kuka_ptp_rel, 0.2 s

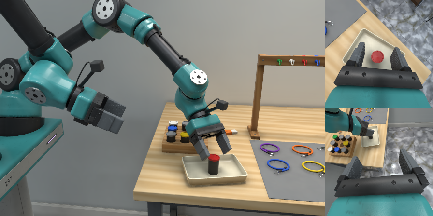R joints -15 17 144 24 -43 145, 501 -199 212, 88 12 -47, 16 -99 5, 94. L joints -20 60 76 43 17 99, 753 -100 76, 41 -62 -66, -84 -55 0, 66. Camera 669 -846 476, -8 94 -34, 100 9 -1

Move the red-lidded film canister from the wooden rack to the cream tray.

L: PTP_REL {A1 -0.37, A2 -3.00, A3 2.21, A4 -1.87, A5 0.36, A6 2.20}
L: GRIP(73.8)
